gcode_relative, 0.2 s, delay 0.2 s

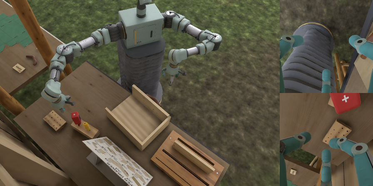R 405 -663 1025, -19 -3 -98, 49 -87 -7, 30, tips 0 -39 147, 12 7 146, -14 8 146. L 398 91 964, 1 -1 -100, 92 -40 1, 90, tips 0 53 147, 46 -27 146, -46 -26 147. Base. Camera 1101 -432 2141, -48 20 -86, 35 94 2

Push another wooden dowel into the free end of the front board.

T1 G91 G1 X-10.4 Y-25.7 Z-42.6 A-1.4 B-3.5 C-0.3 S19.1
T1 M100 (thumb) 0.0 7.8 0.0
T2 G91 G1 X0.3 Y0.1 Z-0.2 A0.0 B0.0 C0.0 S89.9
